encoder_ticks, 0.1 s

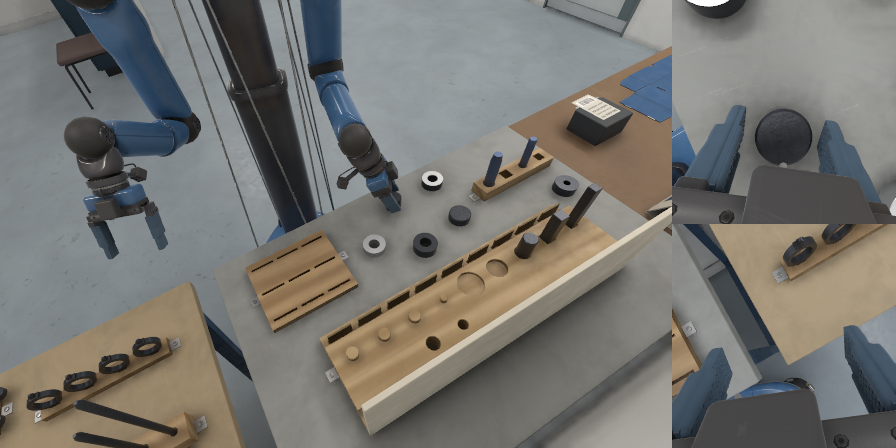R joints 11 -12 142 6 -100 -9, 416 -261 205, 50 0 -87, 0 -100 0, 94. L joints 4 -29 124 -23 -88 75, 269 318 35, 7 40 -91, 98 -18 0, 61. Torso joints 781. Base. Camera 886 148 760, -62 0 -79, 15 98 -11
2179,1913,3662,2114,905,1947,94,2099,1713,3458,1785,1044,2899,61,781,0,0,2048

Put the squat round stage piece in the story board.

2179,1913,3662,2114,905,1947,94,2099,1713,3447,1786,1055,2903,49,781,0,0,2048
